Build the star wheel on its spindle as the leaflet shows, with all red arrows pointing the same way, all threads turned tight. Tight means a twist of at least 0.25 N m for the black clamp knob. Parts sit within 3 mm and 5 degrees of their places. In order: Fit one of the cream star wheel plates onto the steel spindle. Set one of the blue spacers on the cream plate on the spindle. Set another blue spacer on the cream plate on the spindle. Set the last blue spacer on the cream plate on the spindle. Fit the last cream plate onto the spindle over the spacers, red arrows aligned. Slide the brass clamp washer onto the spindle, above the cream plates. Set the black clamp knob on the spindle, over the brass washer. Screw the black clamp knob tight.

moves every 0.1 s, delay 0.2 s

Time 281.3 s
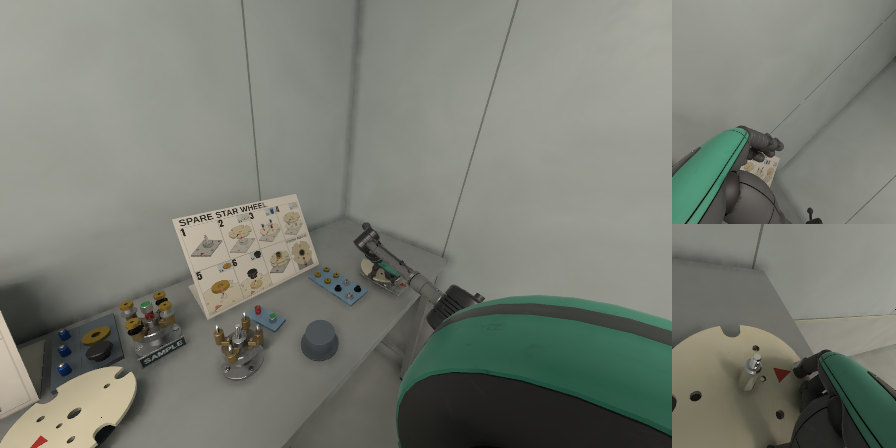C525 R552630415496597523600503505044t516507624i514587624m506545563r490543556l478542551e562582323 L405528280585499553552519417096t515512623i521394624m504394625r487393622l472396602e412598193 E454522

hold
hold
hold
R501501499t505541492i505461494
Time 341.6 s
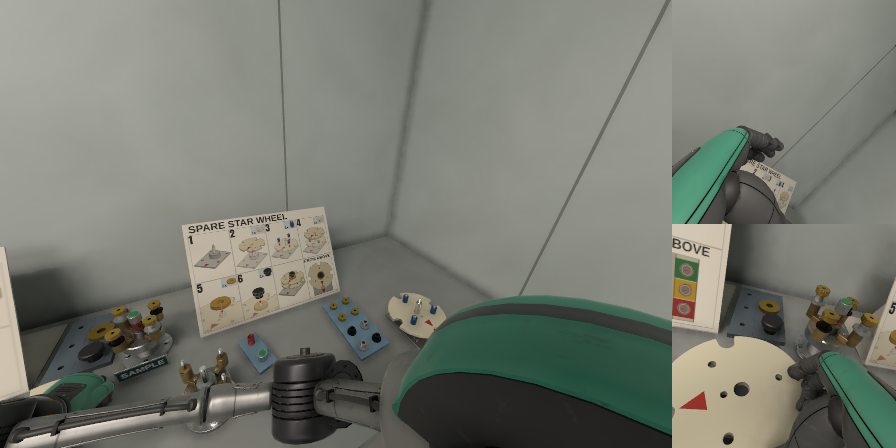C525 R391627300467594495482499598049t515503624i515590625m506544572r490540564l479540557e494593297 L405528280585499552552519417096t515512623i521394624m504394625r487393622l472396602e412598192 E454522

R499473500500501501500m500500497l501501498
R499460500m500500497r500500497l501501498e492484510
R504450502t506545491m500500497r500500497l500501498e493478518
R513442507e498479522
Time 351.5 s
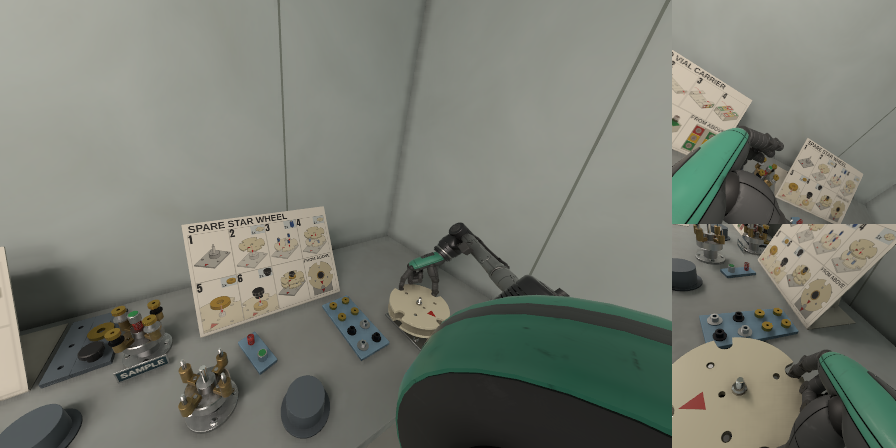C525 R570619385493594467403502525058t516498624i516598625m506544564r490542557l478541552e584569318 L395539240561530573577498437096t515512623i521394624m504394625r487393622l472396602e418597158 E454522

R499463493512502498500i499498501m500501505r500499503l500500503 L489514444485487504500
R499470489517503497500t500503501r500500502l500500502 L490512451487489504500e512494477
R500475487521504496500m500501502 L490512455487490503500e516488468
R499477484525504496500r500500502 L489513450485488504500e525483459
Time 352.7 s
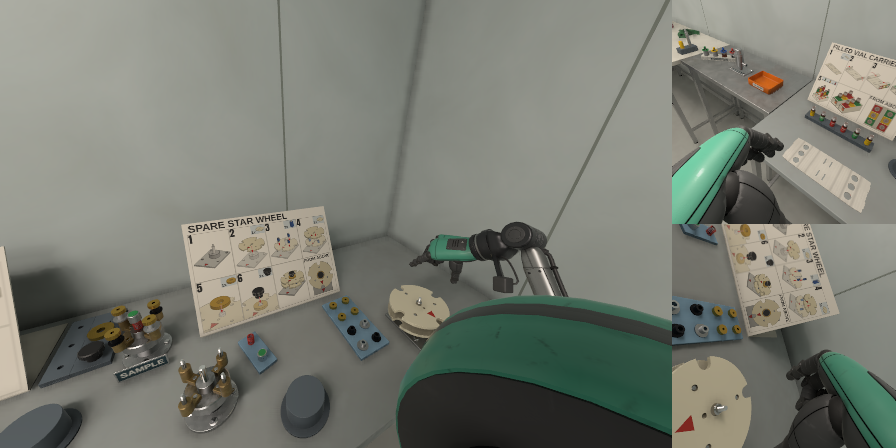C525 R568588367509586550412484544064t515493624i515601625m506544574r490541566l478539559e588600268 L378558170508582556600492497096t515512623i521394624m504394625r487393622l472396602e449584124 E454522

R498513488490505503500 L486517440482484504500
R499512496494502502500 L486518440482484505500
L486518439482484505500
L486519438483483505500
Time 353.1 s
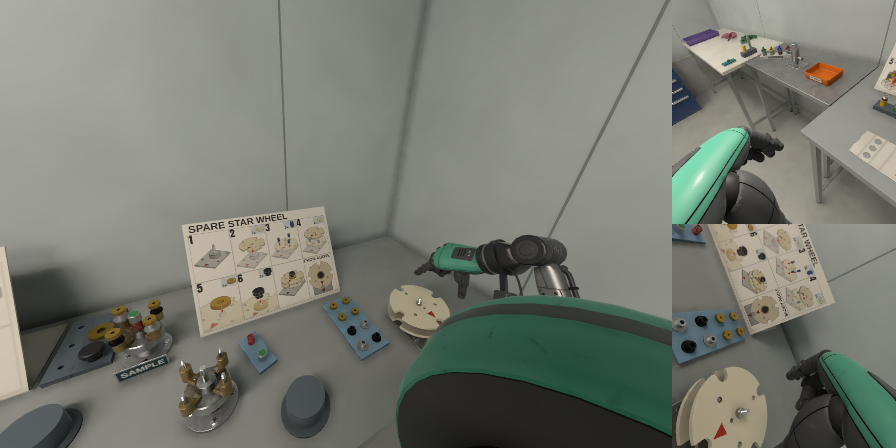C525 R567590358511592537419487557064t515493624i515601625m506544574r490541566l479539560e587601264 L372565145493593535598500520096t515512623i521394624m504394625r487393622l472396602e457584123 E454522

L485519438483483505500
L485520439483483505500
L485520440483484505500
L486519444483485505500
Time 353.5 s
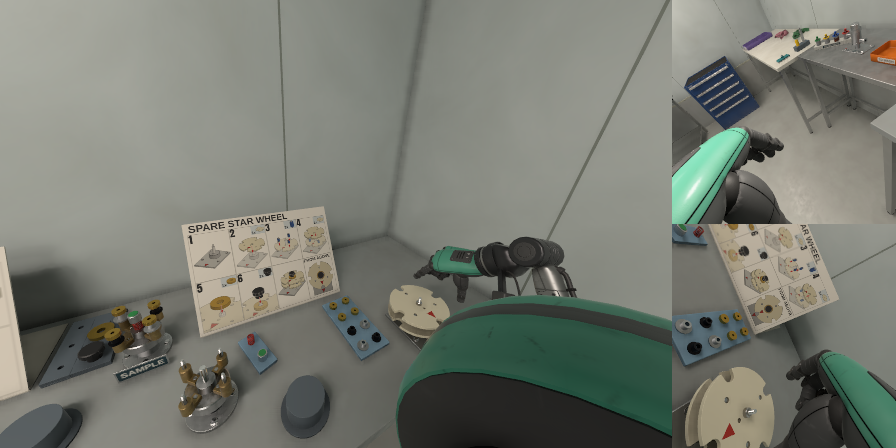C525 R567591358511593536419487557064t515493624i515601625m506544574r490541566l479539560e588601264 L366572120481598510591514539096t515512623i521394624m504394625r487393622l472396602e463584123 E454522

L487518448485486504500
L489515459488489504500
L492512470491492503500
L495507484495495502500
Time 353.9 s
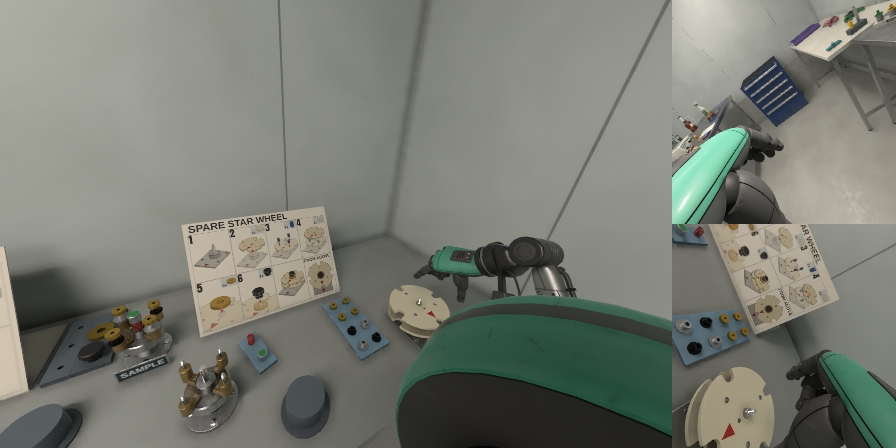C525 R567591358511593536419487557064t515493624i515601625m506544574r490541566l479539560e588601264 L361579097476596485581529552096t515512623i521394624m504394625r487393622l472396602e464584123 E454522

R500500500 L498503494
hold
L500501501499500500500
hold
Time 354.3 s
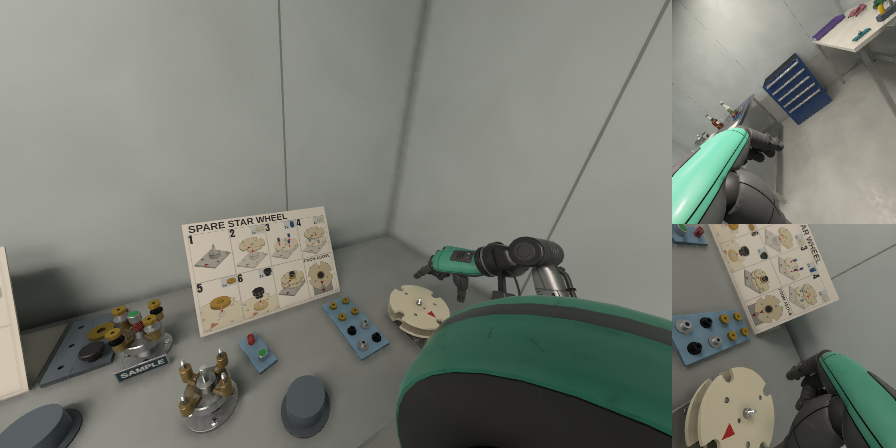C525 R567591358511593536419487557064t515493624i515601625m506544574r490541566l479539560e588601264 L359581091475594477577534555096t515512623i521394624m504394625r487393622l472396602e464585123 E454522

hold
L500500500 B500500498
B501498493
B501496484
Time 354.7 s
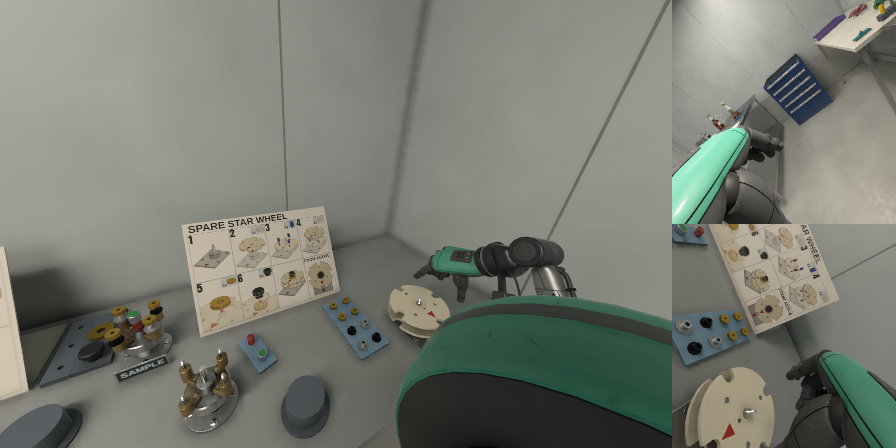C525 R567591357511593536419487557064t515493624i515601625m506544574r490541566l479539560e588601264 L359581091475594477577534554096t515512623i521394624m504394625r487393622l472396602e464585124 E454522

B502494475
B502492465
B503490457
B504489449
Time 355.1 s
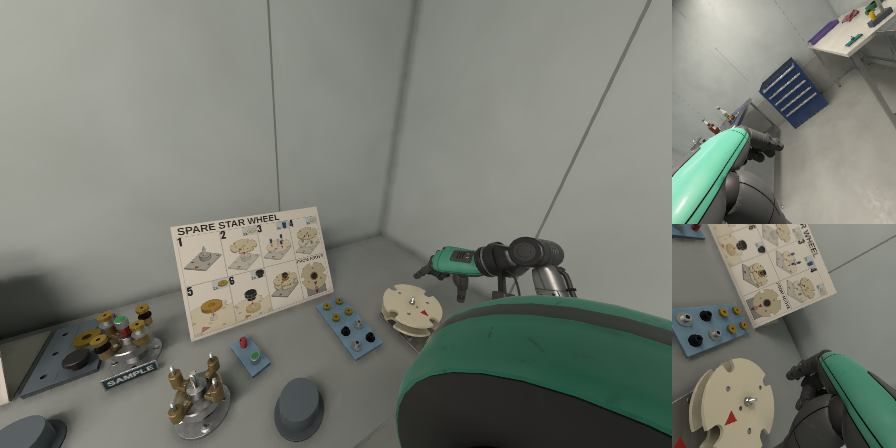C525 R567591357511593536419487557064t515493624i515601625m506544574r490541566l479539560e588601264 L359581091475594477577534554096t515512623i521394624m504394625r487393622l472396602e463585125 E454522

B505487443
B505485436
B505484429
B505483424
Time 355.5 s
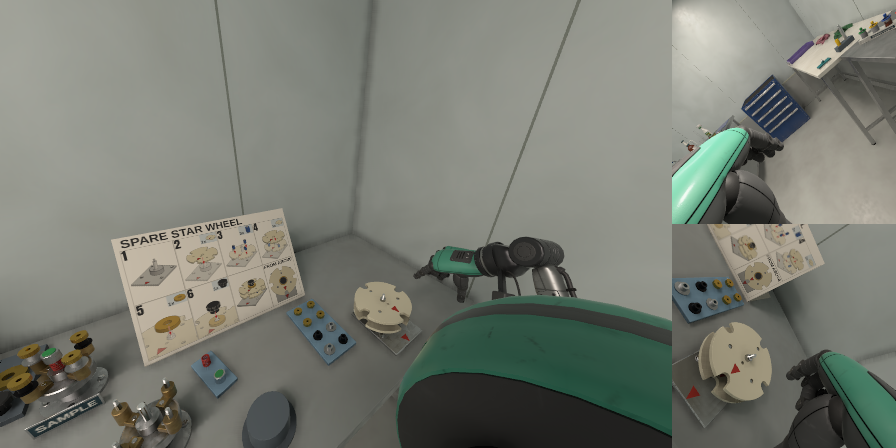C525 R567591358511593536419487557064t515493624i515601625m506544574r490541566l479539560e589601264 L359581091475594477577534554096t515512623i521394624m504394625r487393622l472396602e463585126 E454522

B505481419
B505480416
B505480413
B506480411
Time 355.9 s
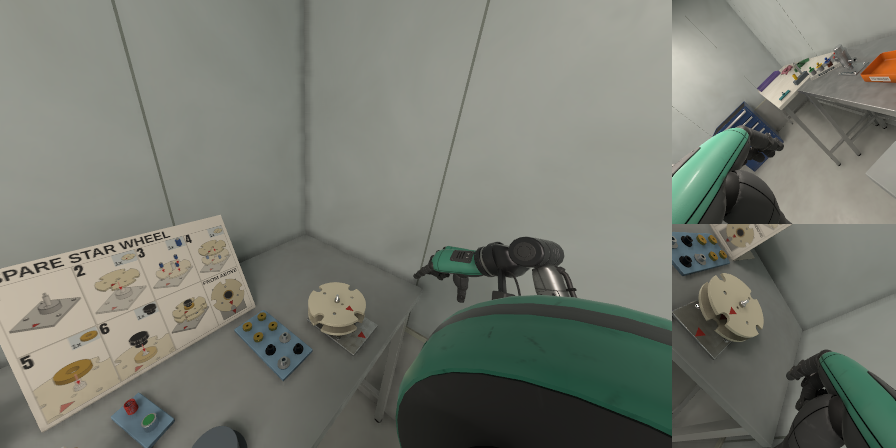C525 R567591358511593536419487557064t515493624i515601625m506544574r490541566l479539560e590601263 L359581091475594477577534554096t515512623i521394624m504394625r487393622l472396602e462585126 E454522

B506479410
B506479410
B505480411
B505480413
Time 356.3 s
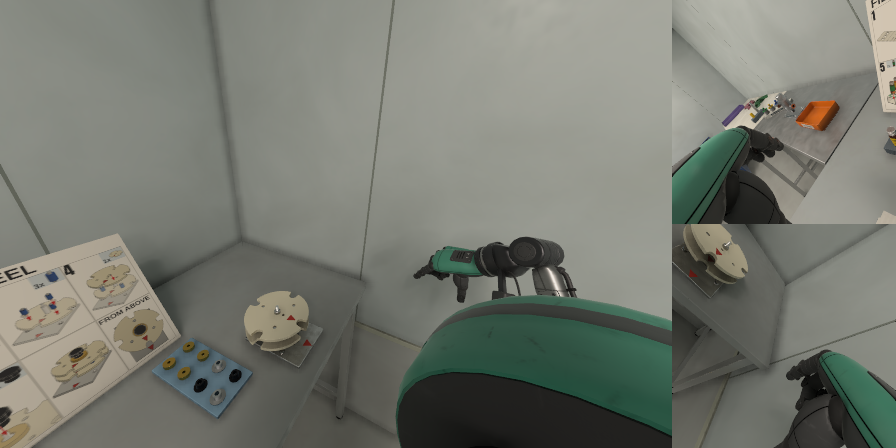C525 R567591357511593536419487557064t515493624i515601625m506544574r490541566l479539560e590601263 L359581091475594477577534554096t515512623i521394624m504394625r487393622l472396602e462585126 E454522

B505481416
B506481420
B505483424
B505484429
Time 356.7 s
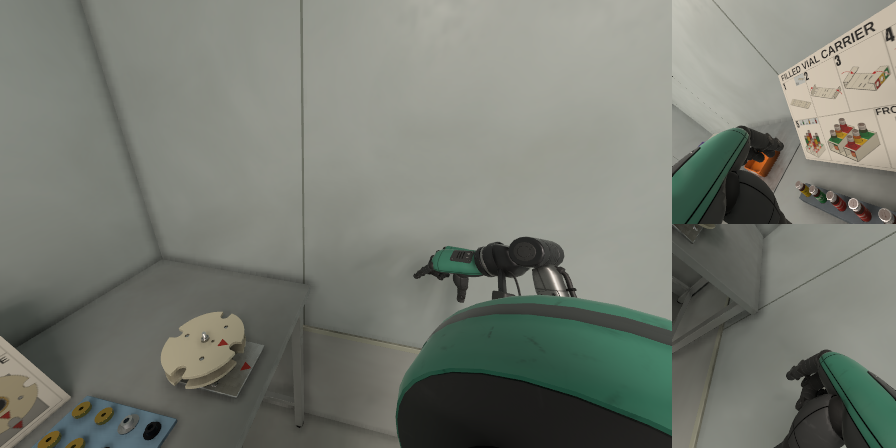C525 R567591357510593536419487557064t515493624i515601625m506544574r490541566l479539560e589601263 L359581091475594477577534554096t515512623i521394624m504394625r487393622l472396602e462585125 E454522

B504485435
B505487442
B504489450
B503491458
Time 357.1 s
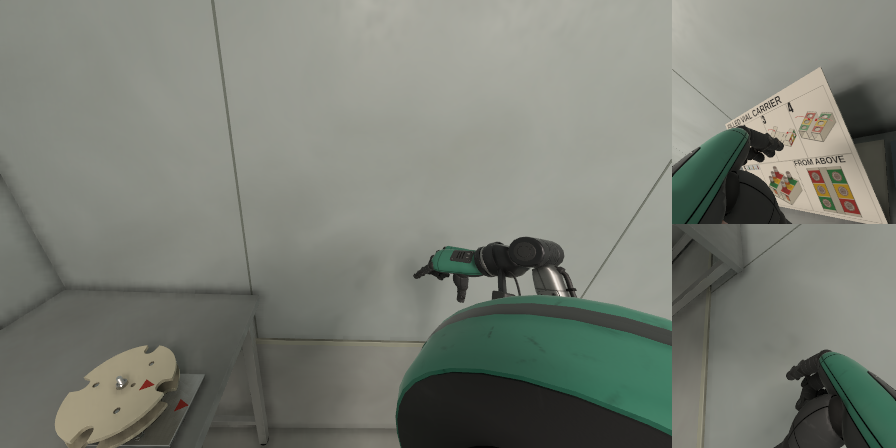C525 R567591357511593536419487557064t515493624i515601625m506544574r490541566l479539560e589601263 L359581091475594477577534554096t515512623i521394624m504394625r487393622l472396602e463585125 E454522

B502492466
B502494474
B502496483
hold
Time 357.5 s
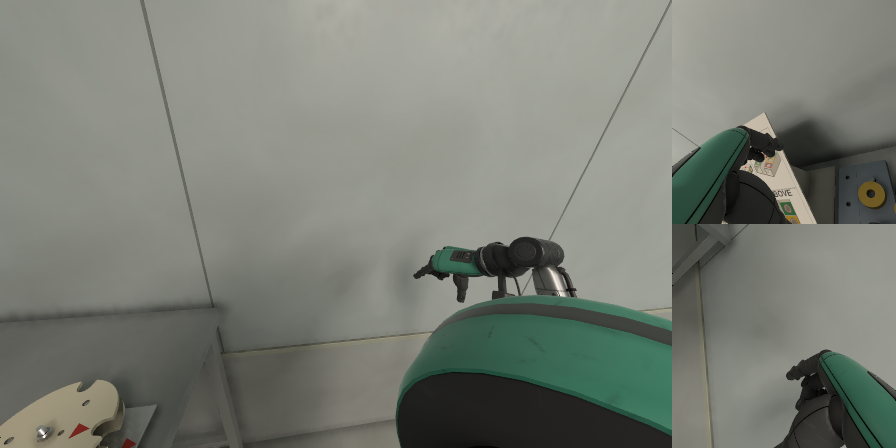C525 R567591357511593536419487557064t515493624i515601625m506544574r490541566l479539560e588601264 L359581091475594476577534554096t515512623i521394624m504394625r487393622l472396602e464585124 E454522

hold
hold
hold
hold
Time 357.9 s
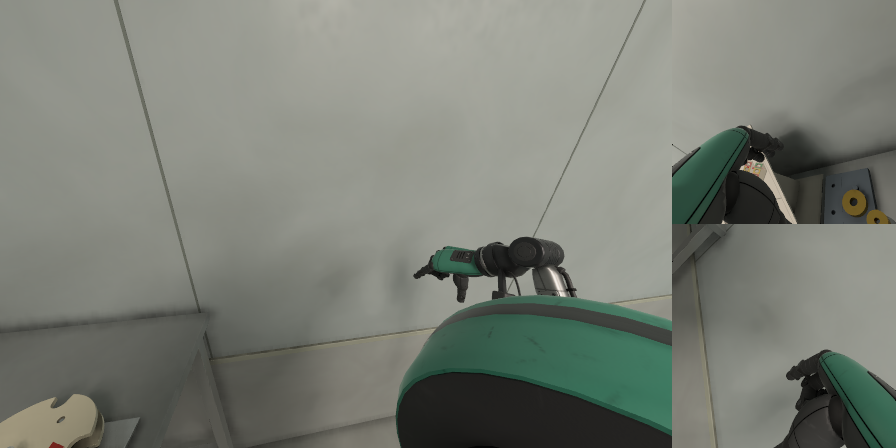C525 R567591357511593536419487557064t515493624i515601625m506544574r490541566l479539560e588601264 L359581091475594476577534554096t515512623i521394624m504394625r487393622l472396602e464585123 E454522

hold
hold
hold
hold
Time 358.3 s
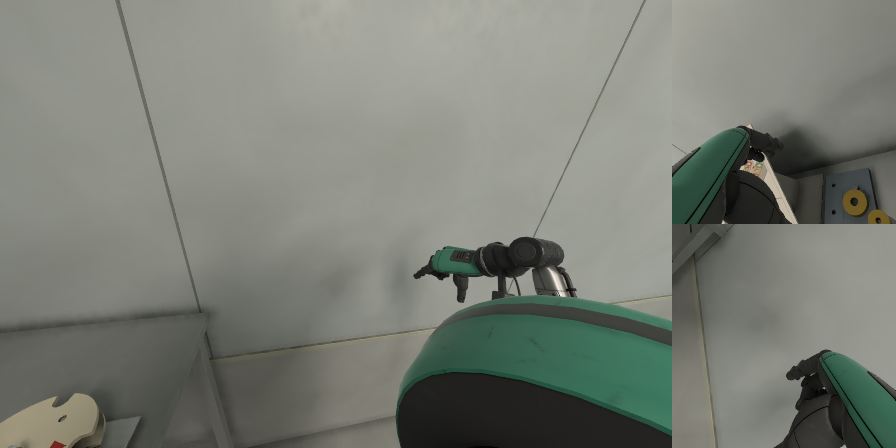C525 R567591357511593536419487557064t515493624i515601625m506544574r490541566l479539560e587601264 L359581091475594477577534554096t515512623i521394624m504394625r487393622l472396602e464585123 E454522

E505500
E524501
E553502
E588504
E620506
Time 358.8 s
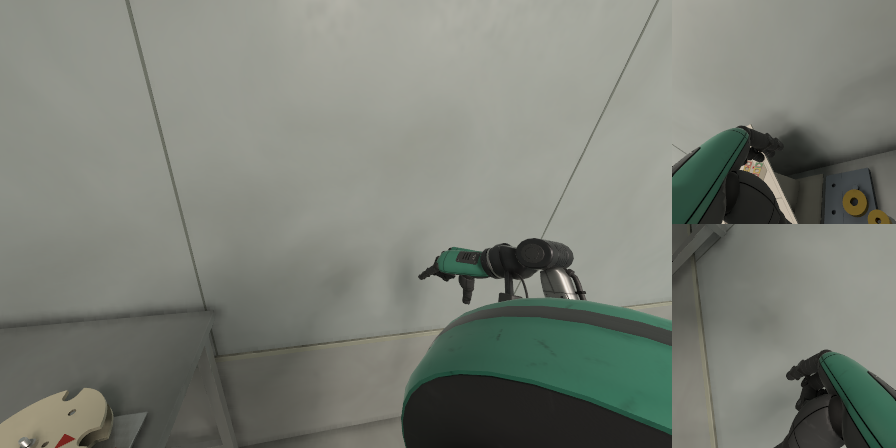C525 R576591352513593535423487563064t515493624i515601625m506544574r490541566l479539560e590601258 L350581101473594478580534549096t515512623i521394624m504394625r487393622l472396602e457585126 E458522

E644507
E657507
E660507
E651507
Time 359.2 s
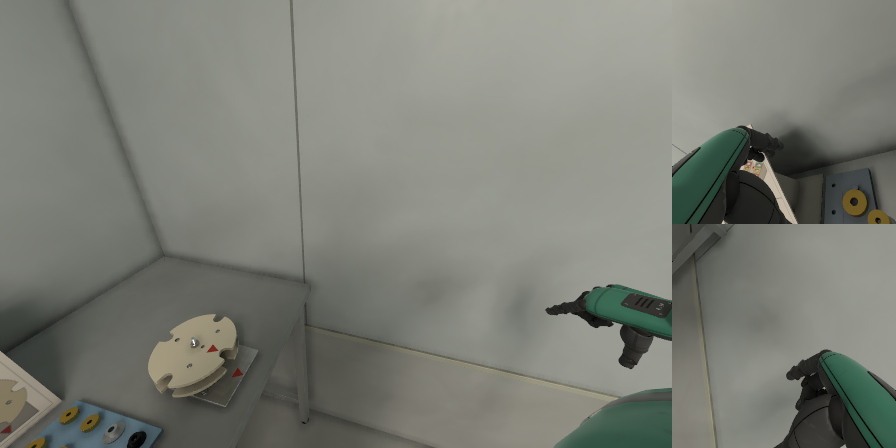C527 R630590297529593524465487593064t515493624i515601625m506544574r490541566l479539560e595600209 L308580193466594495594534502096t515512623i521394624m504394625r487393622l472396602e413584161 E488523

E631506
E601505
E564503
hold
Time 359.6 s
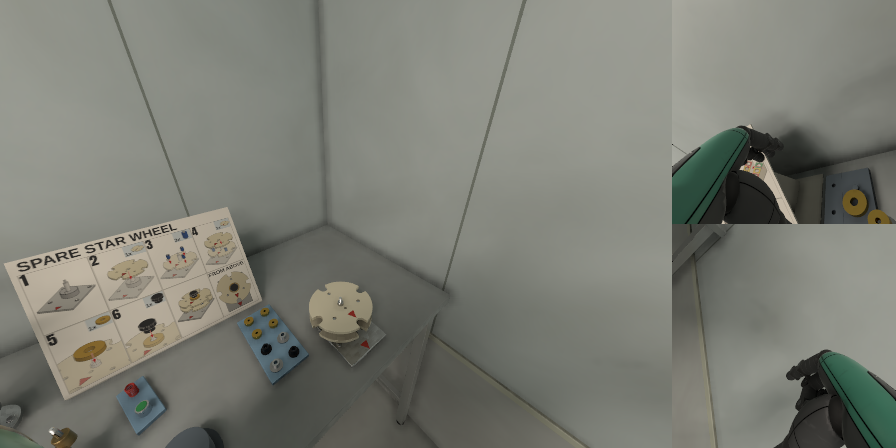C529 R648589216537593504521487597064t515493624i515601625m506544574r490541566l479539560e571599160 L321579303469594514580534451096t515512623i521394624m504394625r487393622l472396602e393584219 E521525

hold
hold
hold
hold
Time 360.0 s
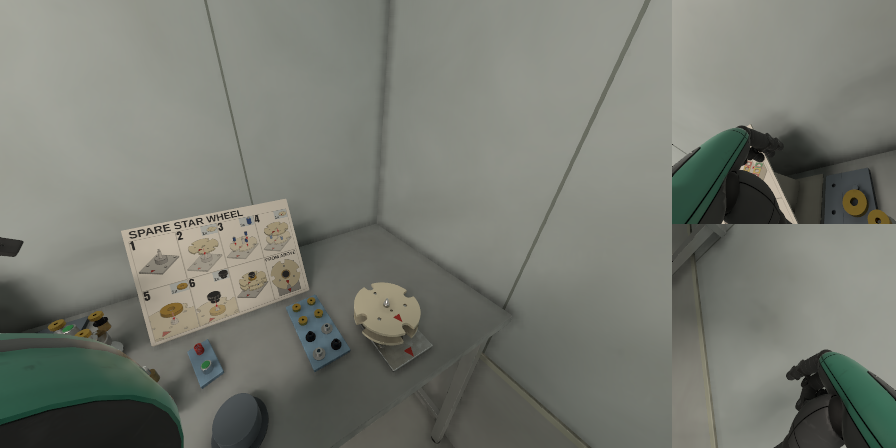C529 R646589199538593500532487594064t515493624i515601625m506544574r490541566l479539560e563599153 L332579323470594518574534442096t515512623i521394624m504394625r487393622l472396602e393583231 E528525

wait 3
Li501500500m501500500r500516501l500505502
Li502500500r500544493l502529507
Lm502500500r502562465l506558491
Li502500500r503549448l507559464
Lr502521456l505534455
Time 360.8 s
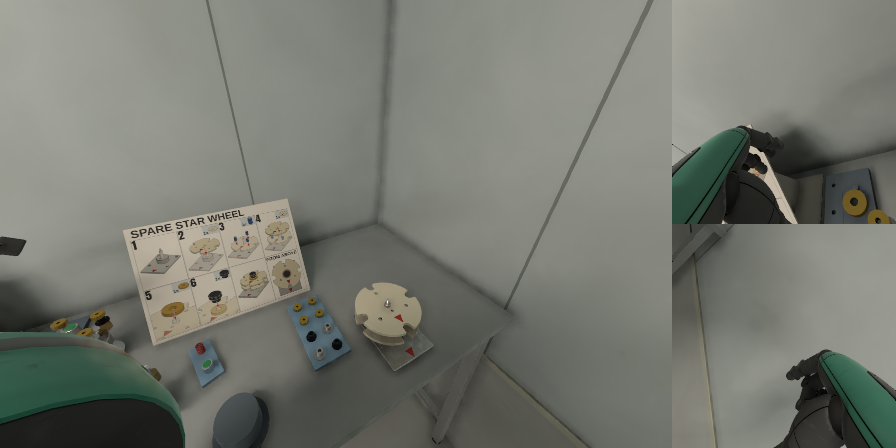C529 R646589199538593500532487594064t515493624i515601625m506544574r490541566l479539560e563599153 L332579323470594518574534442096t515512623i523395624m505394625r488438613l474427608e393583231 E528525

Lr501504480l501508469
Ll500499486
Lr500500498
R500496500e500497500 L500496500r500500496l501500496e502503505
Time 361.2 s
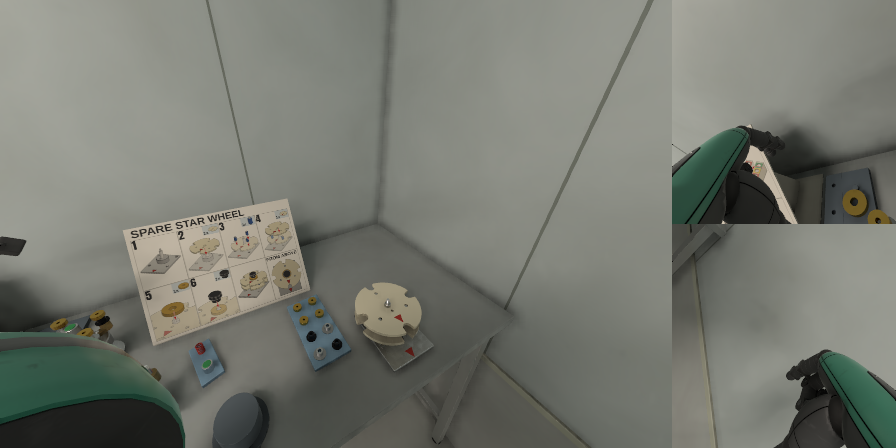C529 R646589199538593500532487594064t515493624i515601625m506544574r490541566l479539560e563599153 L332579323470594518574534442096t515512623i524395624m506394625r490460570l478461563e393583231 E528525

R500489500e500490499 L500490500r500500498l500500498e505505512
R500480500e500482498 L500481500r500500498e507501517
R500474500e501476497 L500475499e507495518
R500470500e503473496 L499470499500500500500e506490519
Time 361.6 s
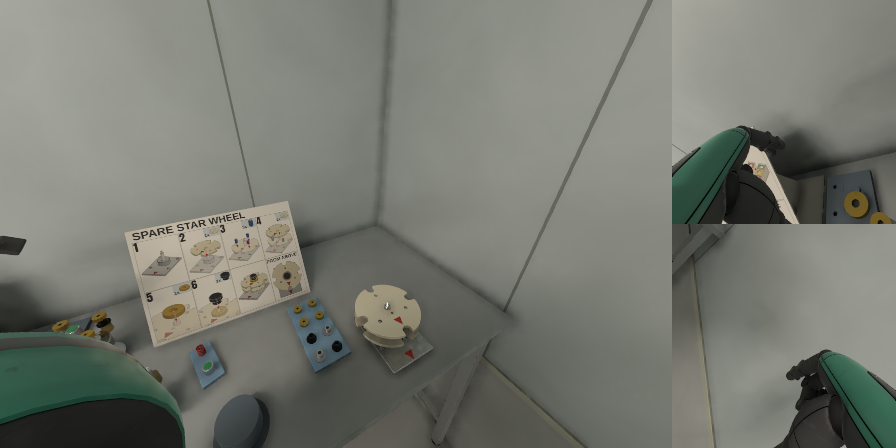C528 R647589200538593500532487594064t515493624i515601625m506544574r490541566l479539560e564599153 L332579324471594518574534442096t515512623i524395624m506394625r490460568l479461560e395588236 E528525

R500472500e502474496 L500472500r500500499e505487516
R500476500e500476498 L500475500e505486513
R500478500e499477499 L500478501e506486511
R500478500e499477499 L500478501e507486512
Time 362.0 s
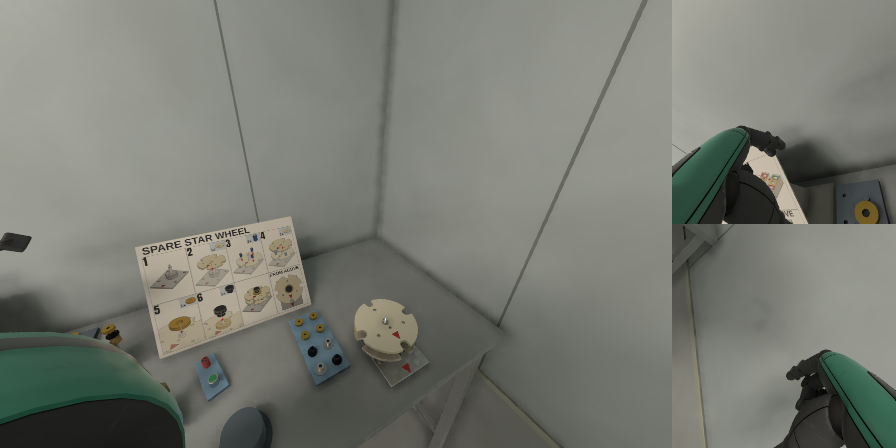C527 R648589202538593500532487594064t515493624i515601625m506544574r490541566l479539560e567600155 L334579327471594518574534442096t515512623i524395624m506394625r490460566l478461559e399594246 E528525

R500478500e499477498 L501479501e508486514
R501482501e497478499 L501481500e510488514
R501489501e495483500 L500488500e512492514
L500496500e510498512
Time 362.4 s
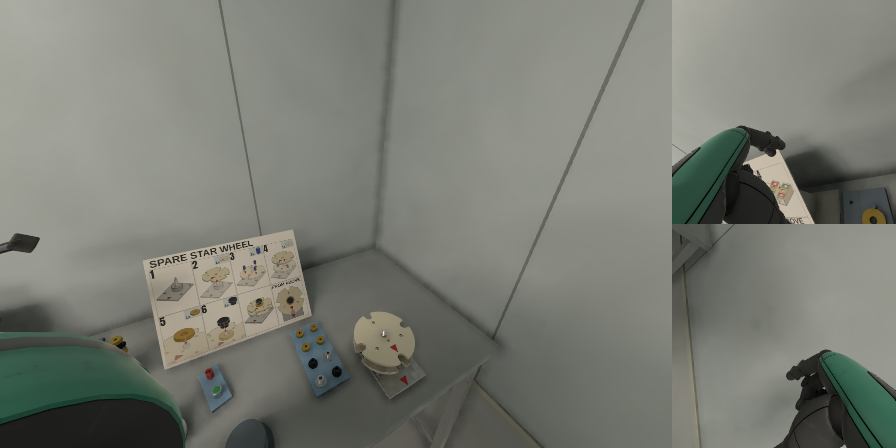C526 R649590204538593500532487594064t515493624i515601625m506544574r490541566l479539560e567600156 L335580329471594518574534442096t515512623i524395624m506394625r490460566l478461559e403599253 E528525

hold
hold
hold
L500498500
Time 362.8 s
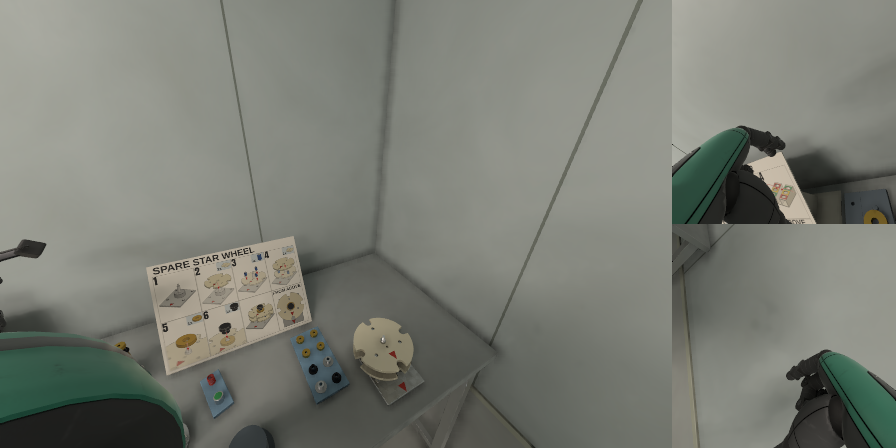C526 R650592205537593500532487594064t515493624i515601625m506544574r490541566l479539560e566601157 L335582329471594518574534442096t515512623i524395624m506394625r490460566l478461559e406601256 E528525

L500500501500499500500t500498501i500505501m500502500
L495511505499496497500t500493501i500511501m500508500
L490526511498492494500t500489501i500514501m500512500
L484541517497488491500t500488501i500512500m500512500
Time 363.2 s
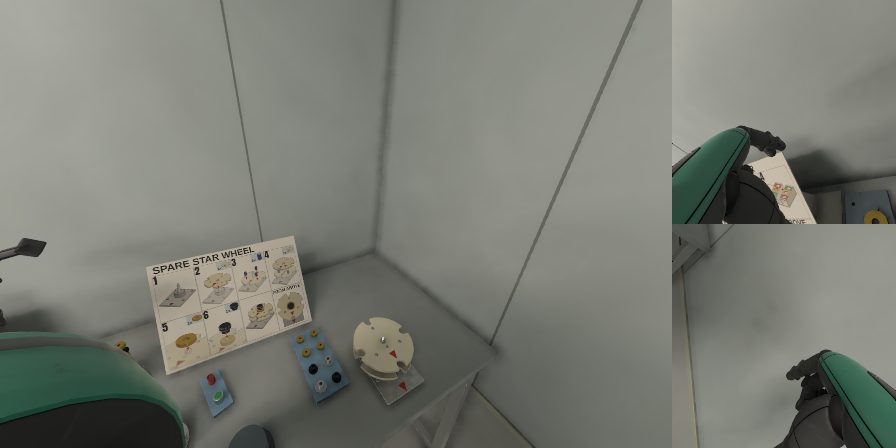C526 R650592205538593500532487594064t515493624i515601625m506544574r490541566l479539560e566601157 L334583330471594517575533443096t515510624i524400625m506396625r490460566l478461559e405601257 E528525

L481549522497485489500t500488500i500511500m500512500
L479553523496484489500t500488500i500504500m500512500
L480555522496484489500t500495500i500504500m500505500
L483557519497485490500i500499500
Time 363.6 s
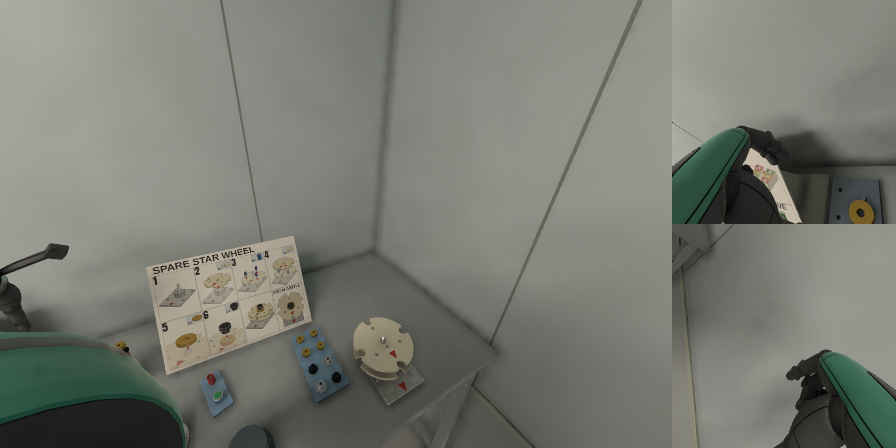C526 R650592205538593500532487594064t515493624i515601625m506544574r490541566l479539560e567601157 L328602337483598508588519457066t515495624i524414626m506412625r490460566l478461559e405600265 E528525

L486558516498487492500t500491500i500506500m500503500r500500499l500500499e498492519
L491560511498491494500t500499500i500501500m500502500r500499500l501500500
L495560507499493496500t500494500i500503500m500504500
L498558504500495497500t500502500i500499500m500501500l500500501
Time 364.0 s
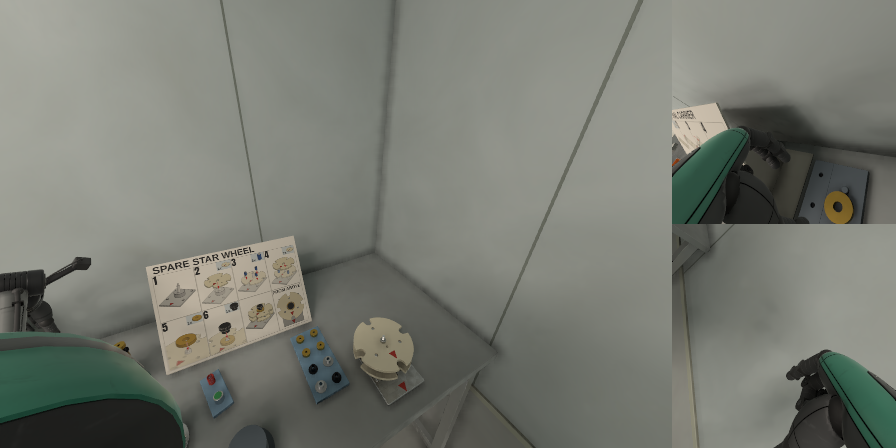C526 R650592205538593500532487594064t515493624i515601625m506544574r490541566l479539560e567601157 L322625343494600501596506473056t515488625i524418626m506416625r490460566l479461559e404596273 E528525

L500552502500497498500
L500542501500498499500m500499500
L500531501500498499500r500501500
L500517501
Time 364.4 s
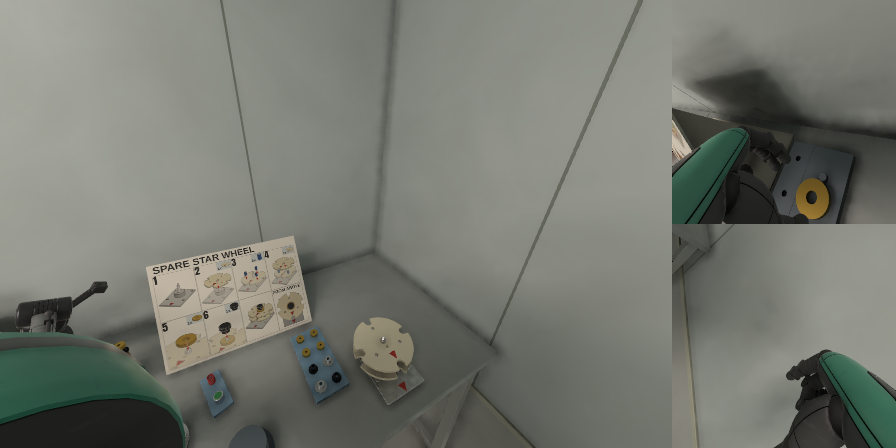C526 R650592205538593500532487594064t515493624i515601625m506544574r490541566l479539560e567601157 L322646344498600501598502478057t515489625i524417626m506417625r490459566l478461560e406597276 E528525

hold
hold
hold
hold
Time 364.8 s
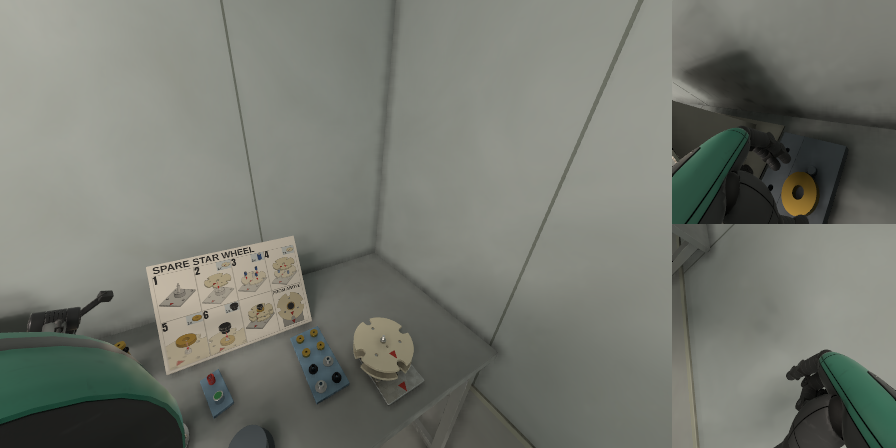C526 R650592205538593500532487594064t515493624i515601625m506544574r490541566l479539560e567601157 L322651344498600501598502479058t515490625i524417626m506417625r490460566l478461560e406596278 E528525

L500500500
L500502500
L500504500
L500505500
L500505500
L500506500
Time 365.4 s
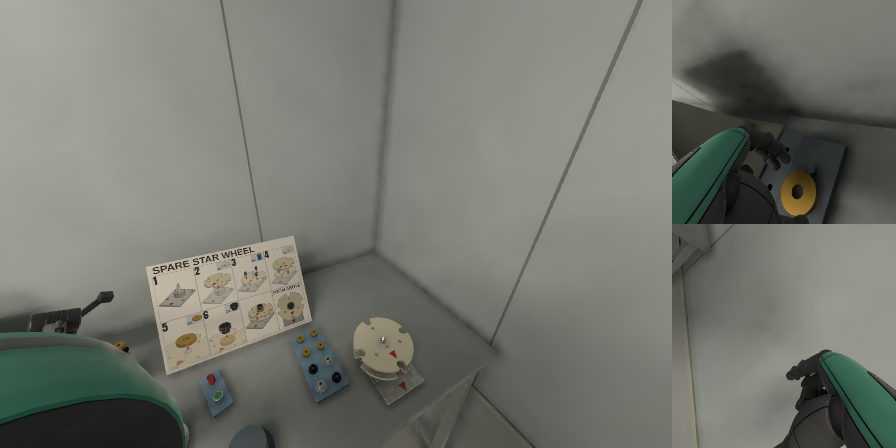C526 R650592205538593500532487594064t515493624i515601625m506544574r490541566l479539560e567601157 L322652344498600501598502479058t515490625i524417626m506417625r490460566l478461560e406596278 E528525

L500506500
L500506500
L500505500
L500505500
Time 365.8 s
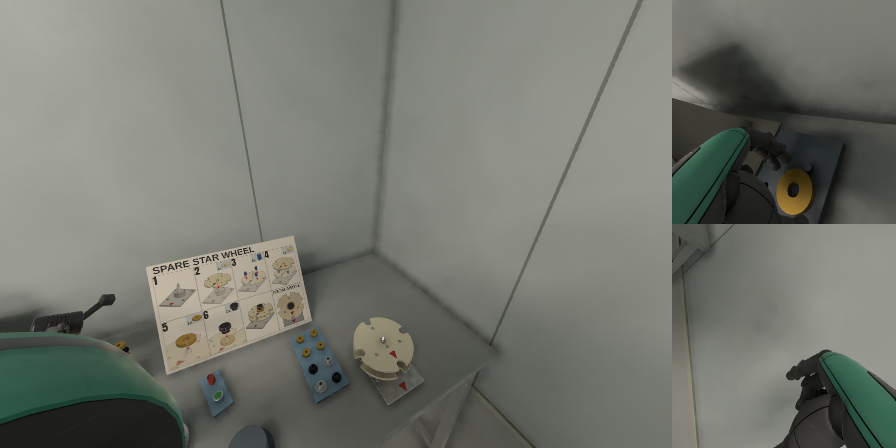C526 R650592205538593500532487594064t515493624i515601625m506544574r490541566l479539560e567601157 L322654344498600501598502479058t515490625i524417626m506417625r490460566l478461560e406596278 E528525

L500504500
L500503501
L500502500
L500502500
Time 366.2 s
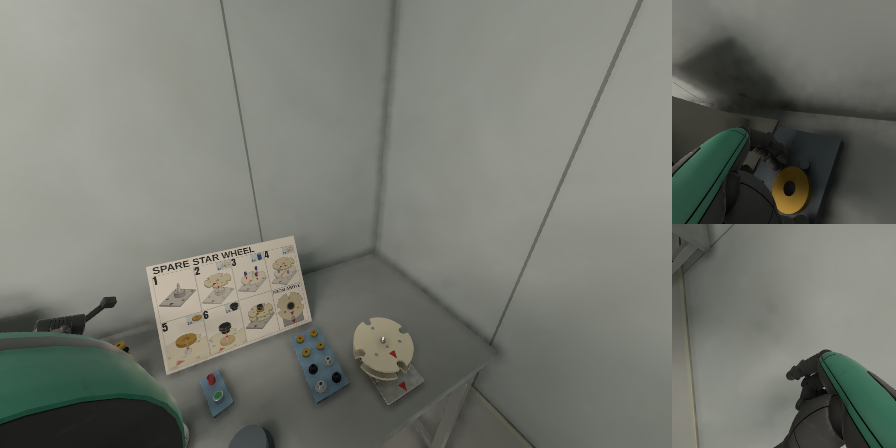C526 R650592205538593500532487594064t515493624i515601625m506544574r490541566l479539560e567601157 L322656344498600501598502479058t515490625i524417626m506417625r490460566l478461560e406596279 E528525

hold
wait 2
Lm500501500
Lt500495500i500505500m500505500
hold
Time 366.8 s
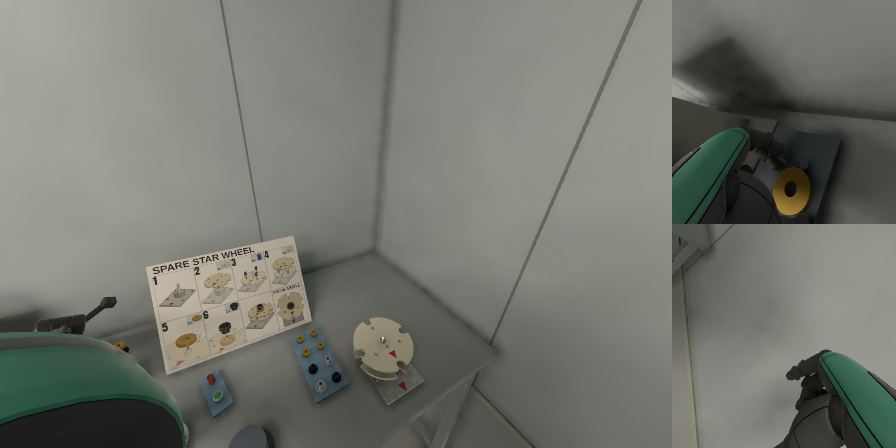C526 R650592205538593500532487594064t515493624i515601625m506544574r490541566l479539560e566601157 L321656344498600501598502479058t515490625i524417626m506417625r490460566l478461560e406595279 E528525

Lm500505500
Li500505500m500505500
Lt500495500i500506500m500505500
Li500506500m500505500
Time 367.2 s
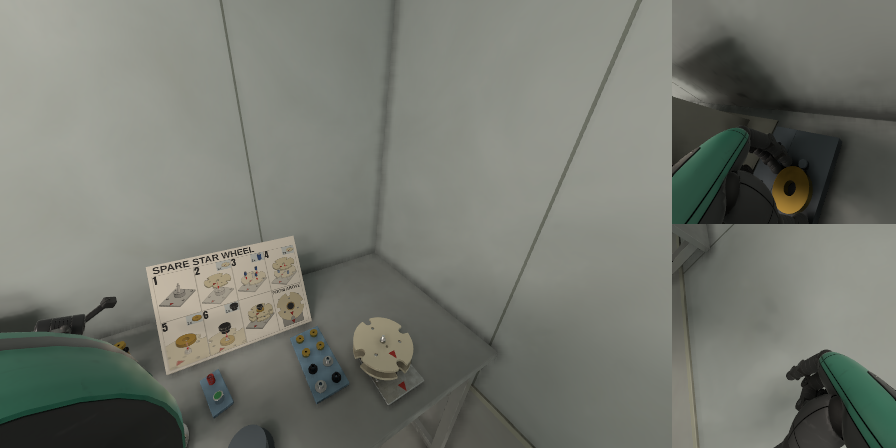C526 R650592205538593500532487594064t515493624i515601625m506544574r490541566l479539560e566601157 L321656344498600501598502479050t515488625i524422626m506423625r490460566l478461560e406595279 E528525

Lt500495500i500500499m500505500
Li500498500m500505500
Lt500497500i500503500m500501500
Lt500493499i499506500m500502499r500499498l501500498
Lt500490499i499507499m500503498r500500497
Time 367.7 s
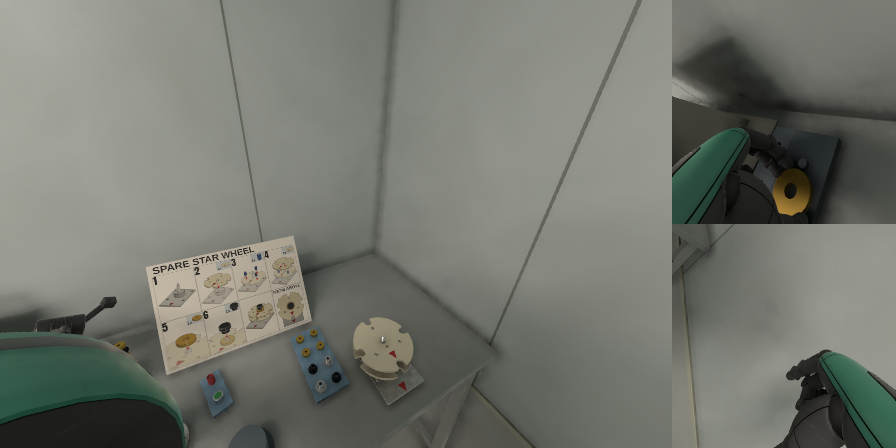C526 R650592205538593500532487594064t515493624i515601625m506544574r490541566l479539560e566601157 L321656344498600501598502479046t515487625i524424625m506428626r490460566l478461560e406595279 E528525

Lr500500497l501499497
L500501500t501489499i500505499m500504499r500500497
L500499500r500500497l501500497
L500497500r500500497l500500498
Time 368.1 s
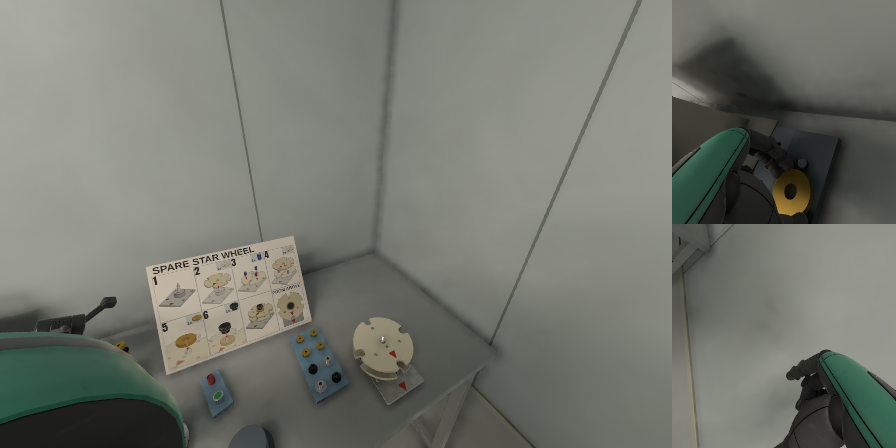C526 R650592205538593500532487594064t515493624i515601625m506544574r490541566l479539560e566601157 L321656344498600501598502479044t515487625i523428625m506428625r490460563l479461557e406595279 E528525

L499495500r500500497l500500498
L500495500r500500497l500500498
L500496500
Lr500499497l500499498
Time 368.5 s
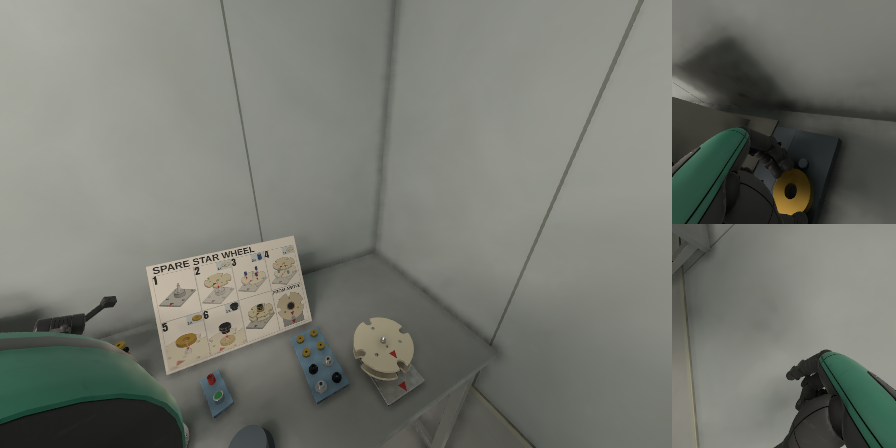C526 R650592205538593500532487594064t515493624i515601625m506544574r490541566l479539560e567601157 L322655344498600500598502479043t515486624i524428625m506428625r490460560l479460554e407596278 E528525

hold
hold
L500488499r499499499l500499499
L500475499
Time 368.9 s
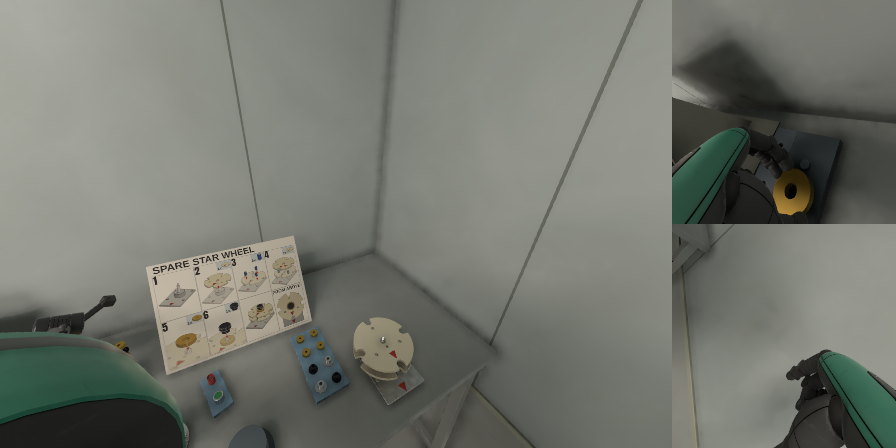C526 R650592205538593500532487594064t515493624i515601625m506544574r490541566l479539560e567601157 L322655344498600501598502479043t515486624i524428625m506428625r490459557l479459552e406596278 E528525

L500456499
L502443500r500498499
L511437500
L524441500499501499500
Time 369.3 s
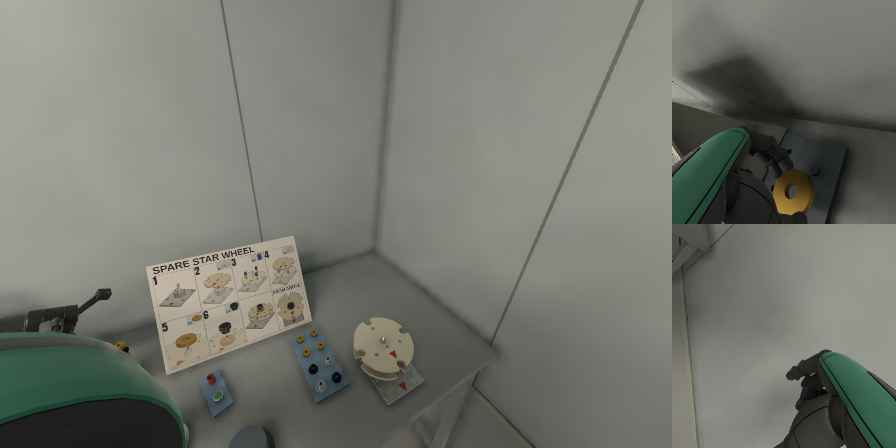C526 R650592205538593500532487594064t515493624i515601625m506544574r490541566l479539560e567601157 L322643344498600501598502479043t515486624i524428625m506428625r490458556l478459551e406596276 E528525

L542452501499506499500e508512488
L555463502500511499500e513517484
L564475501500516500500e517520480
L567481501500519500500e518519480
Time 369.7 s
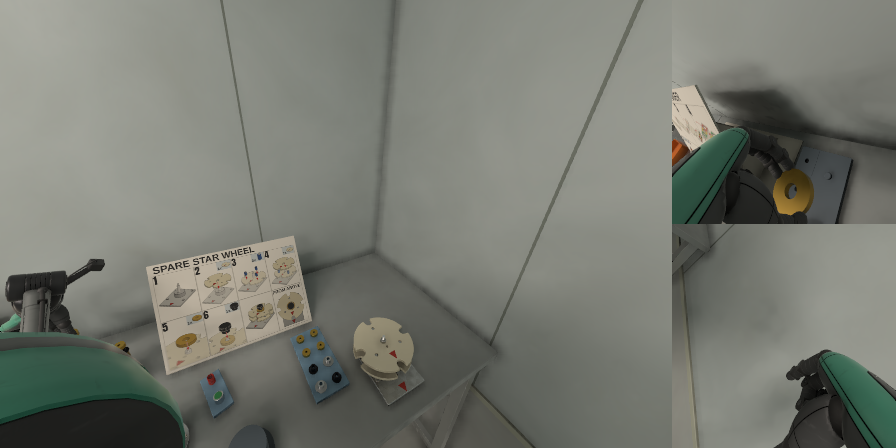C526 R650592205538593500532487594064t515493624i515601625m506544574r490541566l479539560e567601157 L333622344498600501597502475043t515486624i524428625m506428625r490457556l478459551e409600272 E528525

L569487502499522499500e518517479
L569490502499524499500e516514480
L570492503499526499500
L570494502500526499500
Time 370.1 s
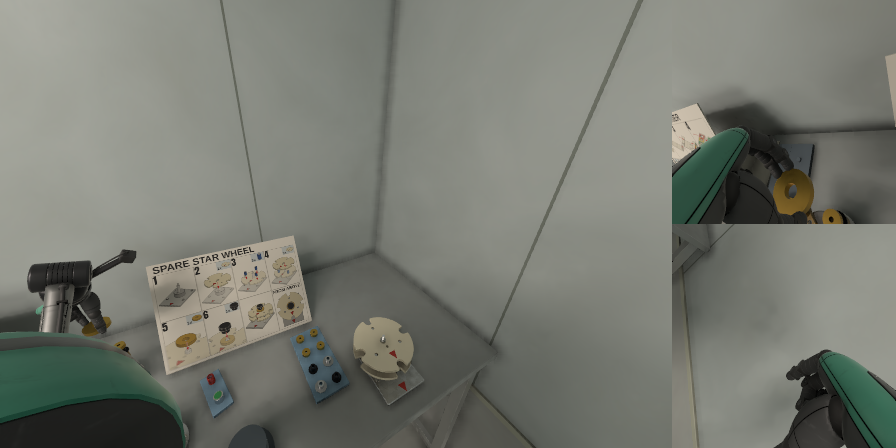C526 R650592205538593500532487594064t515493624i515601625m506544574r490541566l479539560e567601157 L360614345498600501587503450043t515486624i524428625m506428625r490457556l478459551e416607264 E528525

L570496502500527499500
L570497502500527499500
L570498503499527499500
L570499503500527499500e506503490
